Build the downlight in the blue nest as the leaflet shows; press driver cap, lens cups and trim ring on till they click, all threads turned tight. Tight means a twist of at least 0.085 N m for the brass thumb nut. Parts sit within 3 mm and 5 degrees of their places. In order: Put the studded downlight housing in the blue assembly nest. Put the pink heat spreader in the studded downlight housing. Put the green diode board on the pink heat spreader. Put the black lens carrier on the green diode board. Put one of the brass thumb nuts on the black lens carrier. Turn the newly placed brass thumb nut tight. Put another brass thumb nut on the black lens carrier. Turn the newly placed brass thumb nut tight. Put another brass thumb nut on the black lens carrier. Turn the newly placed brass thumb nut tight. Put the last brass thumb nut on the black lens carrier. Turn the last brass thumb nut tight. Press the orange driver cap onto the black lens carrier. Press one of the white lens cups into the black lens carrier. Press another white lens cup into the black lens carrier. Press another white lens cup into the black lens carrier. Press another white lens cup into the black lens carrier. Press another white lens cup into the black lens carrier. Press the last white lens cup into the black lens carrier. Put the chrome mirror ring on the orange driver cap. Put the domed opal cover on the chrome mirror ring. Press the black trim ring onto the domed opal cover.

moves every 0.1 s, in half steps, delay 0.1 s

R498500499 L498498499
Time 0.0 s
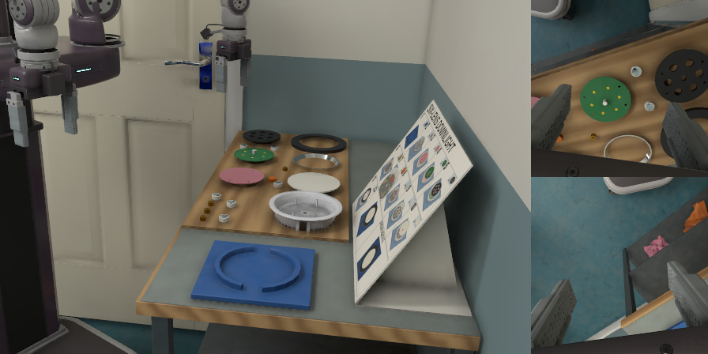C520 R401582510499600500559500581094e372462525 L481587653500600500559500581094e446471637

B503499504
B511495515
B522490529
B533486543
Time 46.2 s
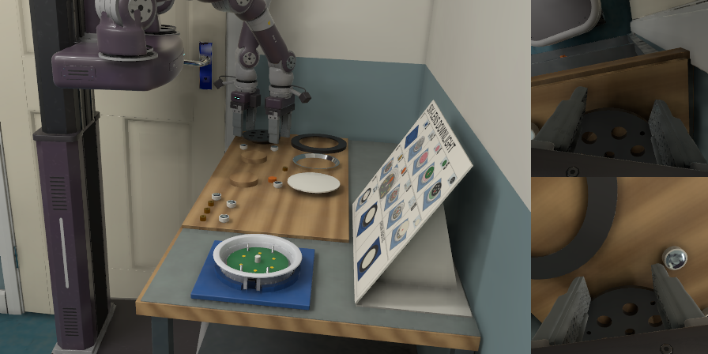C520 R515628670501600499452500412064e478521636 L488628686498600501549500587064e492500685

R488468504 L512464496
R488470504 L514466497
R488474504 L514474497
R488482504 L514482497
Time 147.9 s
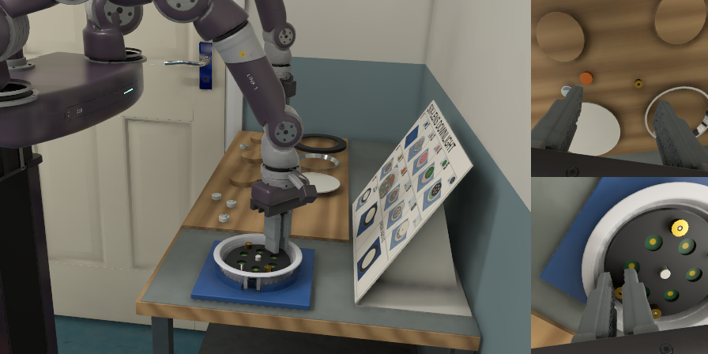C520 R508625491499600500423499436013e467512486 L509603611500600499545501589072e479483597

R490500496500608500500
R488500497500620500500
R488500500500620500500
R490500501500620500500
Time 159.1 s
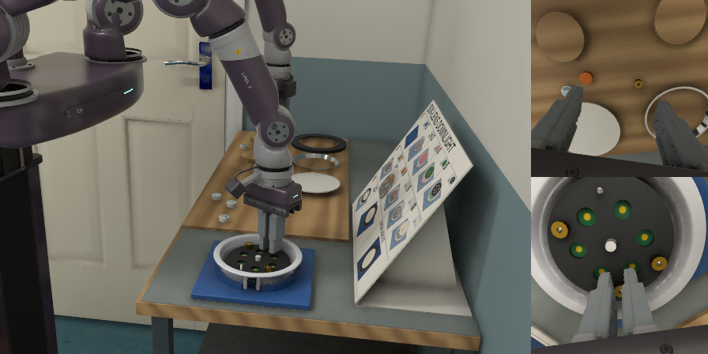C520 R505625491500600500436500577012e466510487 L509603611500600499545501589072e479483597

R495498508502620501500
R497498508502618501500
R497498508501610498500
R498498503501568498500
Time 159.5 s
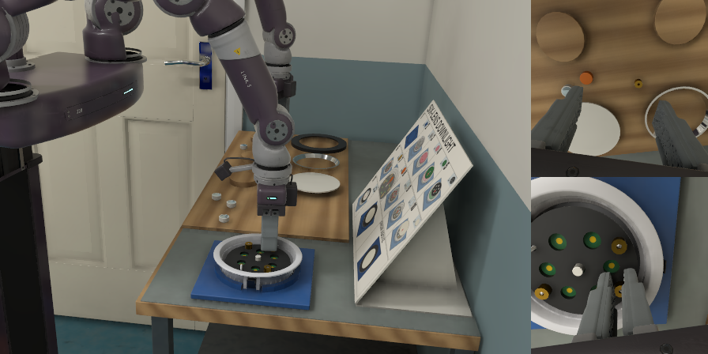C520 R505625493500600500520500598012e466510488 L509603611500600499545501589072e479483597

hold
R498498499
hold
R498498499500500500510
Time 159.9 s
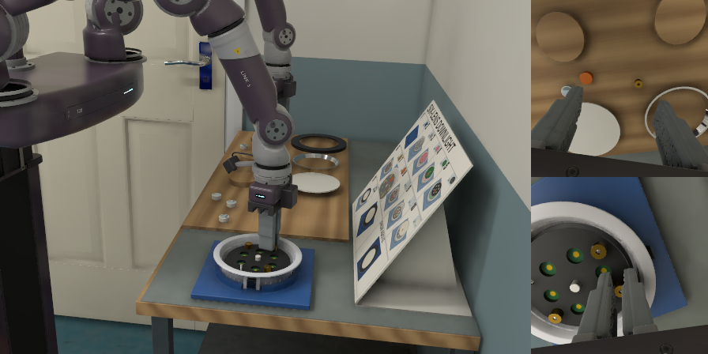C520 R505625493500600500539500592012e466510488 L509603611500600499545501589072e479483597

R498498499500502500505
hold
hold
R497498498500490500500
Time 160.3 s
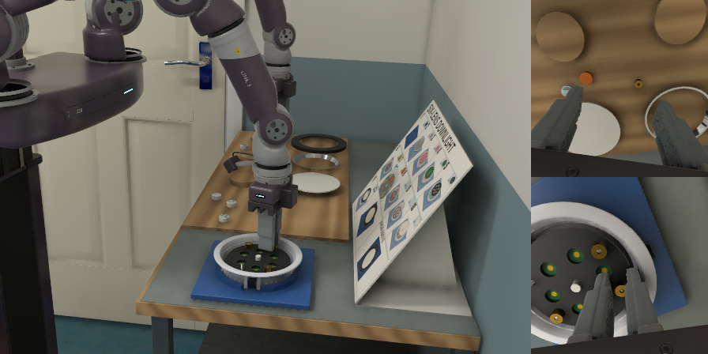C520 R505625493500600500540500592017e466510488 L509603611500600499545501589072e479483597

R496498495500450500500
R496498491500408500500
R497498489500388500500
R499498490500384500500
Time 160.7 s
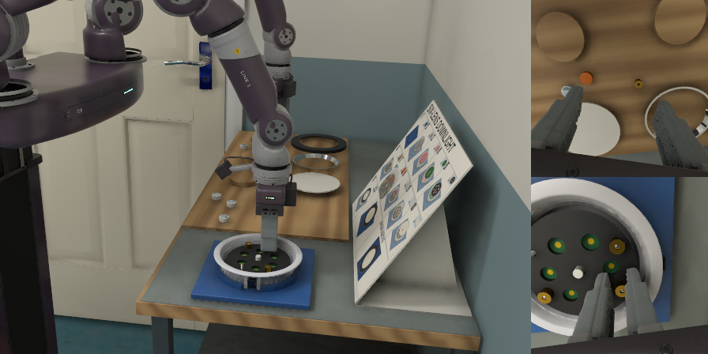C520 R505625492500600500483500599017e466510487 L509603611500600499545501589072e479483597

R501498491500382500500
R503500492500382500500
R504500493500384500500
R506498494498384499500
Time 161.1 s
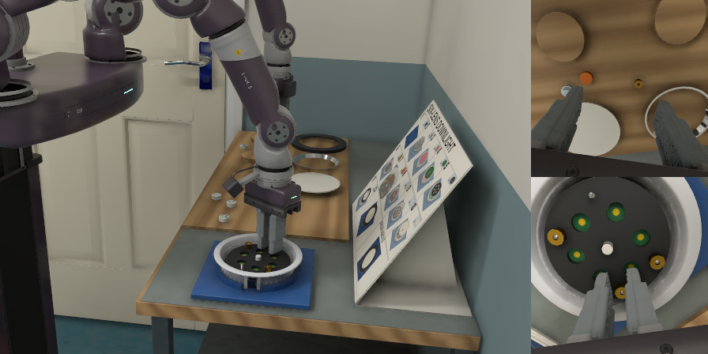C520 R506625490499600500413499549017e466510486 L509603611500600499545501589072e479483597

R507496497499384497500
R507496500500386500500
R507498500500394500500
R504500500500408500500
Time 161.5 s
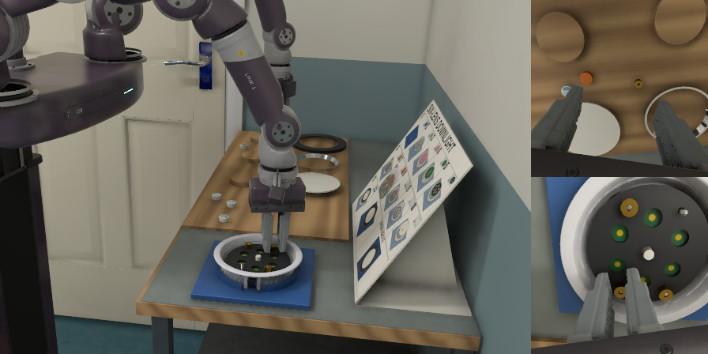C520 R508625490499600500405499468017e467511486 L509603611500600499545501589072e479483597

R502498501501430498500
R502498501501452498490
R500498500500476500500
hold
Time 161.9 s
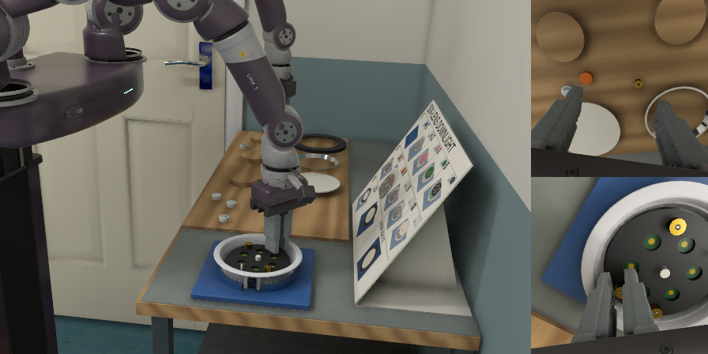C520 R508625491499600500424499434013e467512486 L509603611500600499545501589072e479483597

hold
R497498498498508499500
R493498496500550500500
R490498496500594500500
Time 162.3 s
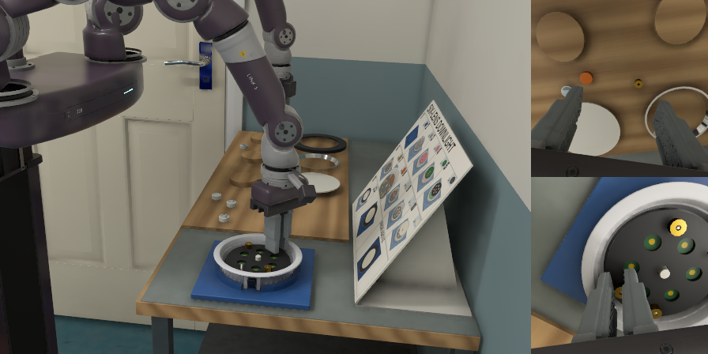C520 R508625490499600500415499447013e467511486 L509603611500600499545501589072e479483597

R489498495500614500500
R489498498500620500500
R488500500502620501500
R489498503502616501500
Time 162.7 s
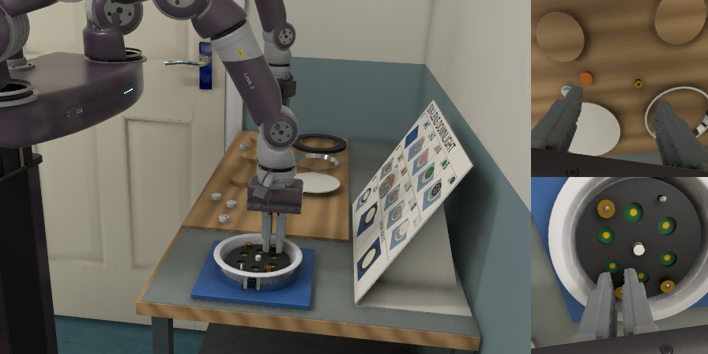C520 R506625490500600500405500532013e466510486 L509603611500600499545501589072e479483597

R491498504500618500500
R491498506500620500500
R493498507503618499500
R495498508503618499500
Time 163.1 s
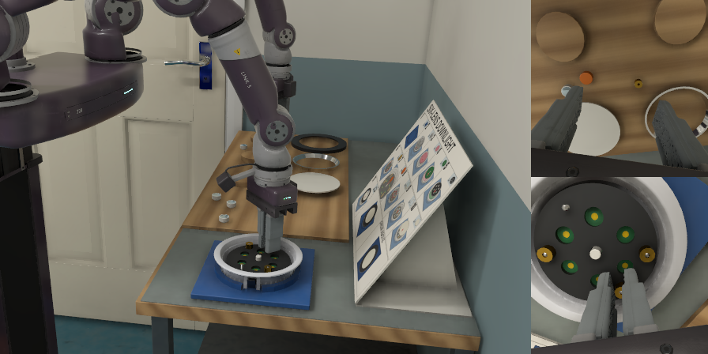C520 R505625492500600500465500594013e466510487 L509603611500600499545501589072e479483597

R497498508502620501500
R500498507502610501510
R500498504503568499504
R499498502501524498500
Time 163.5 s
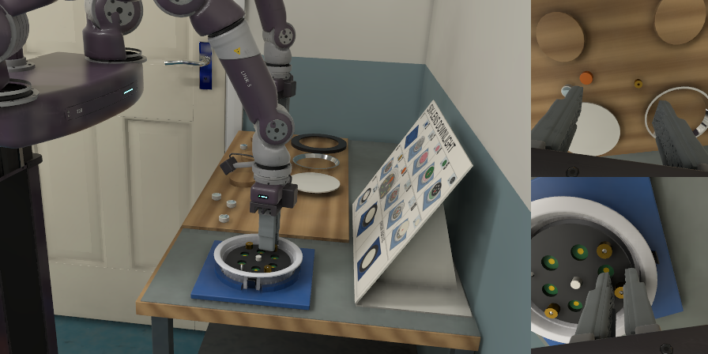C520 R505625493500600500538500593016e466510488 L509603611500600499545501589072e479483597

hold
R497500498500492500500
R496498495500452500500
R496498491500406500500
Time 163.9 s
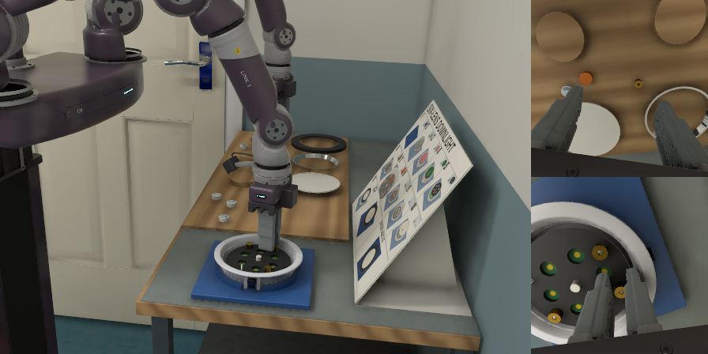C520 R505625493500600500525500597017e466510488 L509603611500600499545501589072e479483597

R497498489500388500500
R499498490500382500500
R501498491500384500500
R503498492500384500500
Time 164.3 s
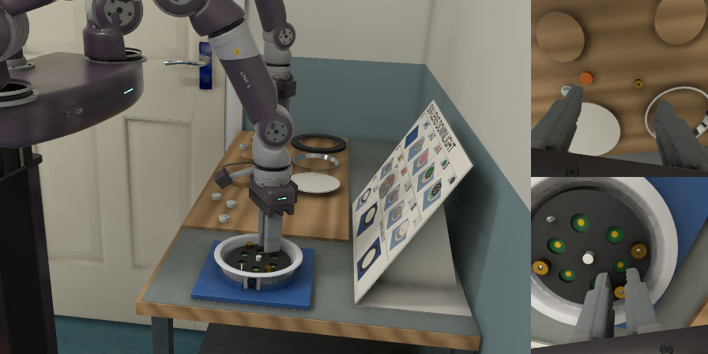C520 R505625491500600501442499582017e466510486 L509603611500600499545501589072e479483597

R504498493498384499500
R506498494498384499500
R507498497500382500500
R508498498500390500500
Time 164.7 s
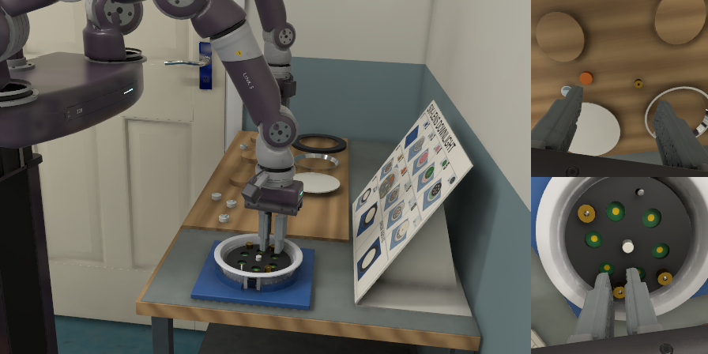C520 R507625490499600500400499508017e467511486 L509603611500600499545501589072e479483597

R506498499501420498500
R500498500501452498500
R498498499498468499500
R500498500498470499500
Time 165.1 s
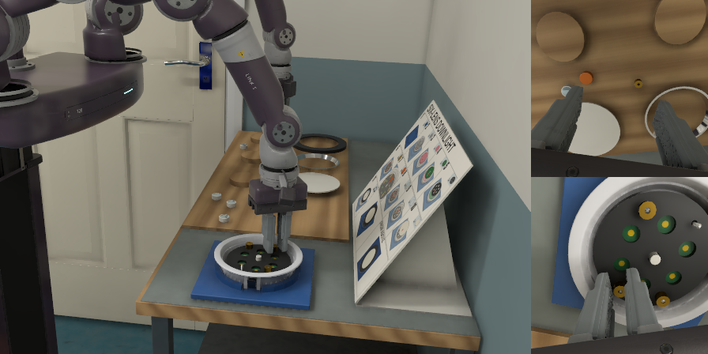C520 R508625490499600500407499463017e467511486 L509603611500600499545501589072e479483597

R500500500500470500500
R500500500500470500500
R500498500500468500500
R500496500500466500490
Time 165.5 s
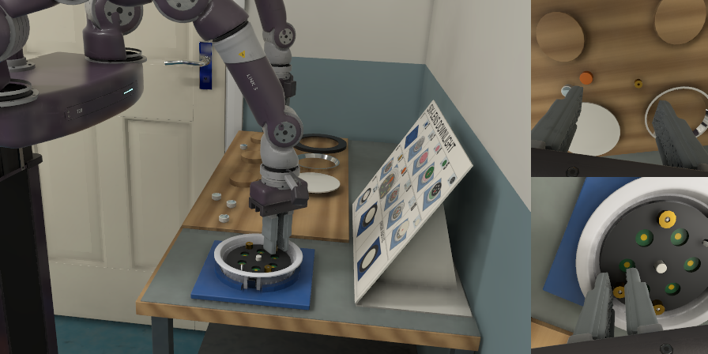C520 R508625490499600499418499442017e467512486 L509603611500600499545501589072e479483597

R500498500501478498500
hold
hold
R498498499500508500500
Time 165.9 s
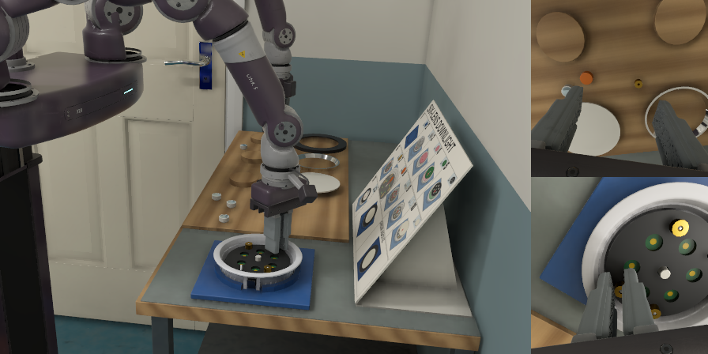C520 R508625491500600500425500434013e467512486 L509603611500600499545501589072e479483597

R495498497500550500500
R490498496500596500500
R488498497500614500500
R488498497502616501500
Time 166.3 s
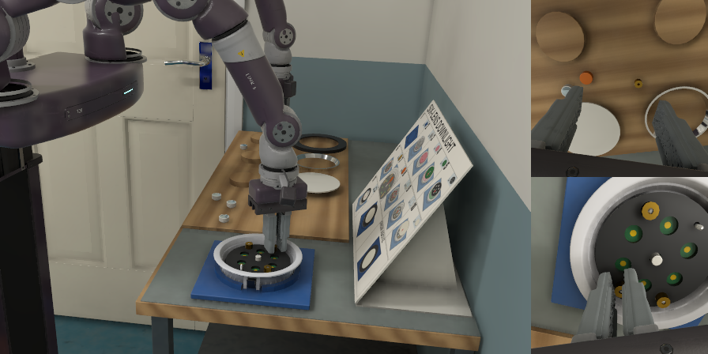C520 R507625490500600500401500487013e467511486 L509603611500600499545501589072e479483597

R488498500502620501500
R489498503500618500500
R491498504500618500500
R492498505502614501500
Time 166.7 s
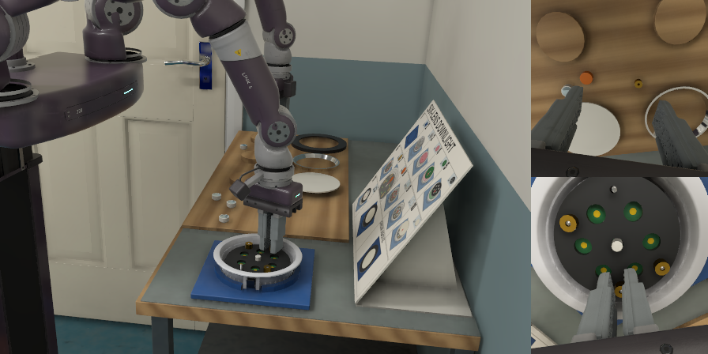C520 R505625491500600500428500569013e466510486 L509603611500600499545501589072e479483597

R499498497500454500500
hold
hold
hold
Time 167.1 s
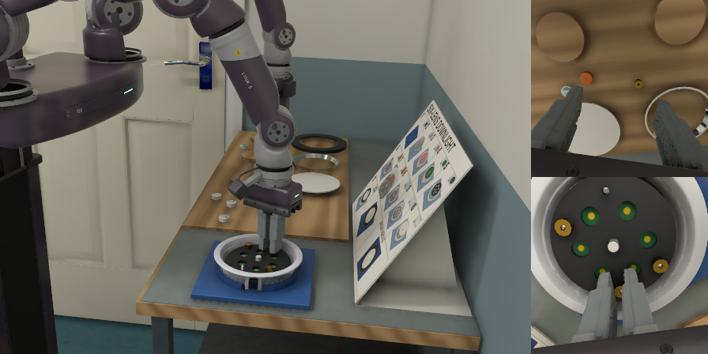C520 R506625491499600500415500553012e466510486 L509603611500600499545501589072e479483597

hold
R497498501501524498500
R494500501499546497500
R494500501500552500500
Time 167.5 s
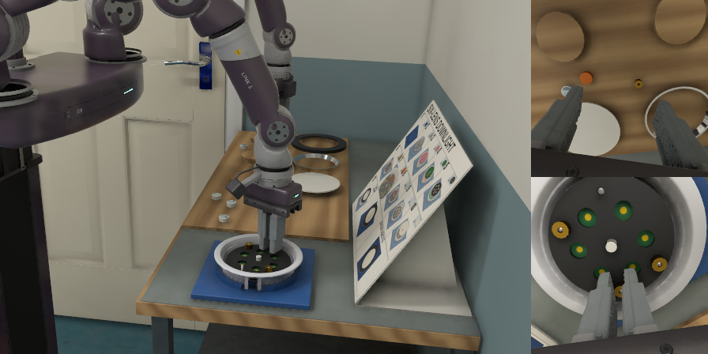C520 R506625491501600500426501567012e466510486 L509603611500600499545501589072e479483597

R494500501500552500500
R494500501500554500500
R493500503500550500500
R494500501502538501500
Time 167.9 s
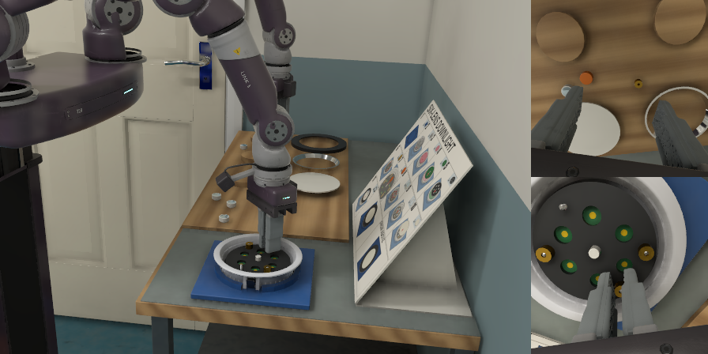C520 R505625491501600499457501590012e466510487 L509603611500600499545501589072e479483597

R494500501502524501500
R496500500500520500500
R498498499500498500500
hold
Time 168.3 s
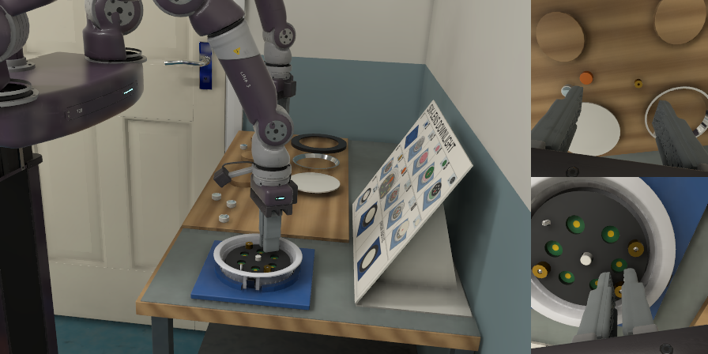C520 R505625492500600500466500594012e466510487 L509603611500600499545501589072e479483597

hold
hold
hold
R498498499500500500510 L504516505500506500462
R498498499500500500505 L510538514500512500500
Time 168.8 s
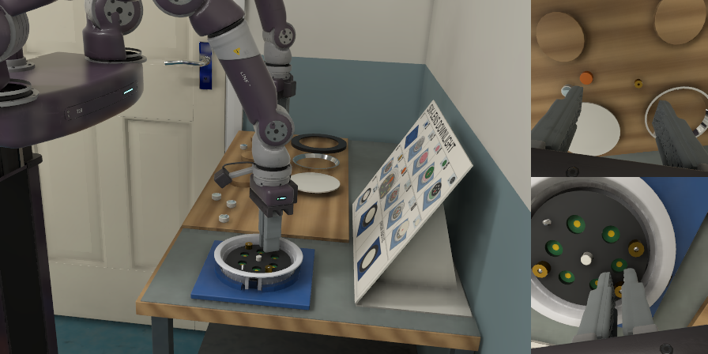C520 R505625492500600500465500594022e466510487 L510604612500600499547501589072e480485597

R498492499 L518564523500518500500
R498484496 L523580528501522498500
R494470487 L519570526501520498500
R489460469 L513550517501516498500
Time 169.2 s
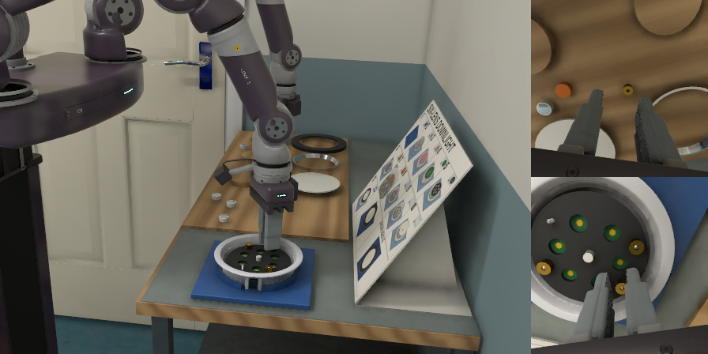C520 R505622491500600500465500594017e465507486 L515620617499600499559502581034e486500602

R478458441 L505522508
R471462414
R467468394 L498496499
R465474386
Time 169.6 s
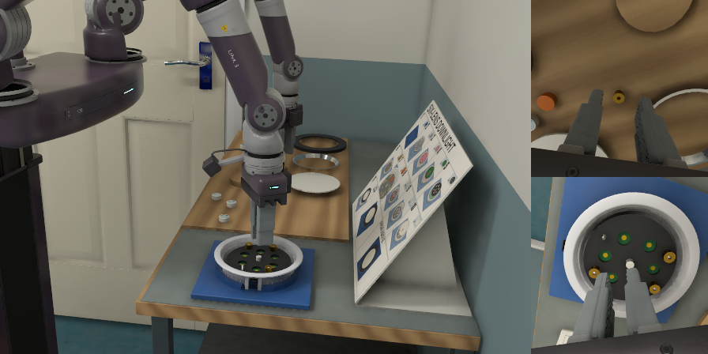C520 R499614474501600500465500594017e461497475 L515623618500600499562501579034e487503603

R464474383
R464474383
R463474382 L498498499
R461474381
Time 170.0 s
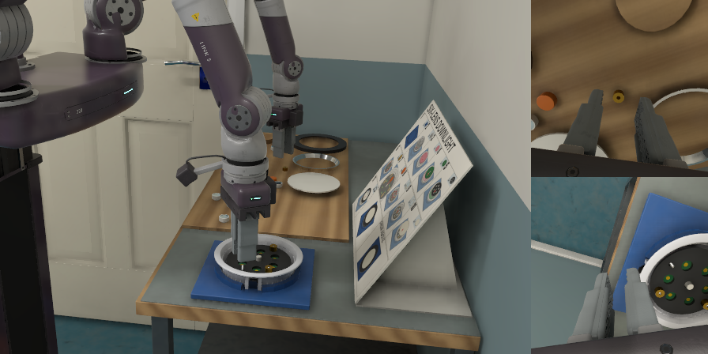C520 R492608449501600501464500593017e456492459 L516623618500600499562501579034e487503603

R464474383
R467478394
R475482419
R484488446
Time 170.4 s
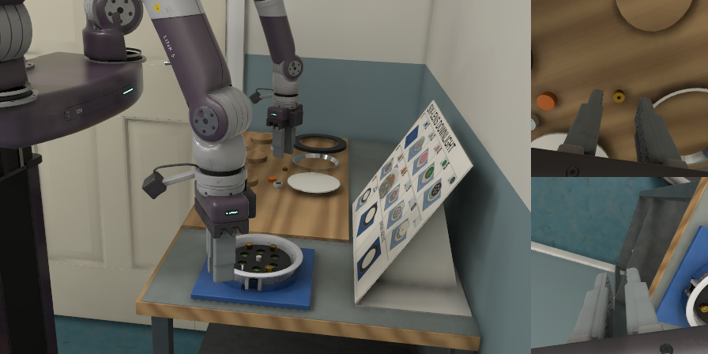C520 R485604428501600501464499593017e450489447 L515623618500600499561501579034e487503603

R491494473
hold
R497498498
hold
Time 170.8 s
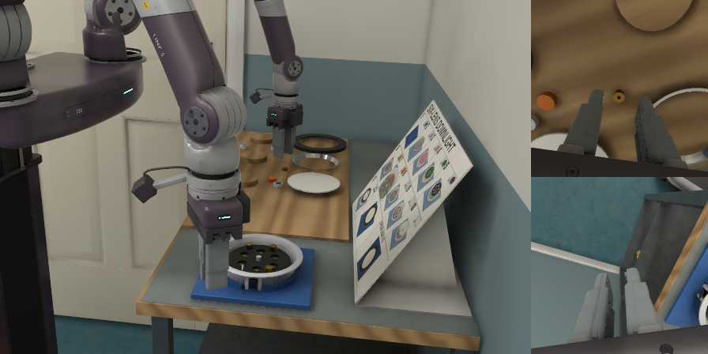C520 R484603425500600500465500594017e449489445 L516623618500600499562501579034e487503603

L498500499500500500490
L497510501
L496522500
L496530500
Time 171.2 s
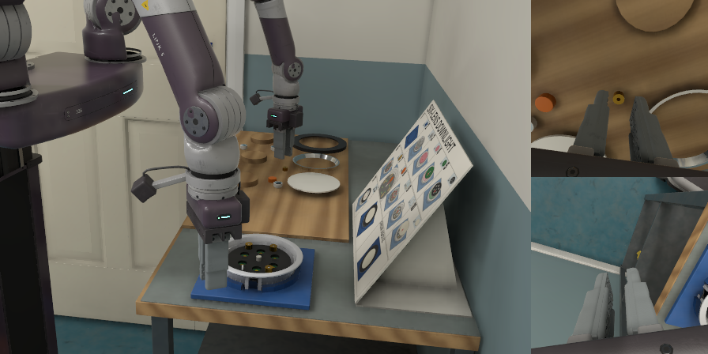C520 R484603424500600500465500594017e449489445 L515626618500600499562501579024e487505603

L499532502
L497526501
L497514501
hold
